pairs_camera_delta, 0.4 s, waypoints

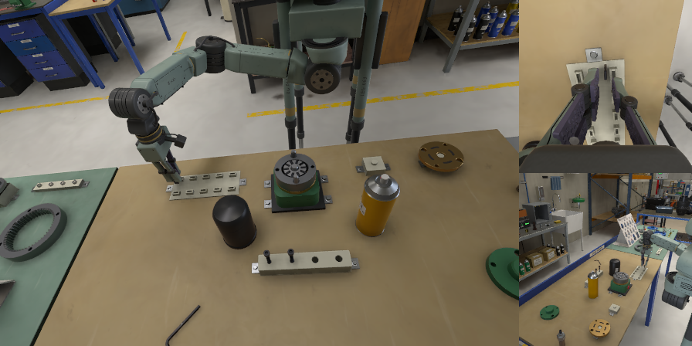R -253 1 780, 15 64 75, 10 -77 64, 17. Base. Camera 600, -15 -65 -75

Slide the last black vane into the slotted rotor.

position x=+2 y=+7 z=+7 rotation rx=+0.0 ry=+0.5 rz=+0.3 grip=-17 | base forward=+0 left=+0 turn_left=+0.0
